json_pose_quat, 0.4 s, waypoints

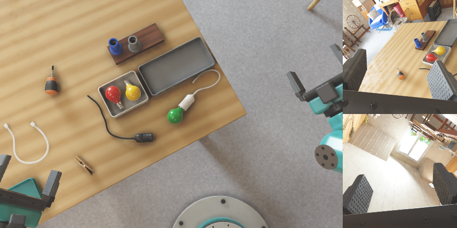R 586 -289 282, 99 4 -13, -12 76 -64, 94. L 585 351 314, 79 -59 -15, -53 -55 -64, 94. Camera 490 86 964, 15 -6 -99, -36 -93 0
{"right": {"position": [0.586, -0.289, 0.282], "rotation": [0.624, -0.275, 0.699, -0.214], "gripper": 0.094}, "left": {"position": [0.585, 0.351, 0.314], "rotation": [0.022, -0.593, 0.474, -0.650], "gripper": 0.094}}

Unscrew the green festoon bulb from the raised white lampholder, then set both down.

{"right": {"position": [0.587, -0.285, 0.279], "rotation": [0.609, -0.316, 0.688, -0.239], "gripper": 0.062}, "left": {"position": [0.585, 0.347, 0.313], "rotation": [0.034, -0.578, 0.490, -0.652], "gripper": 0.064}}
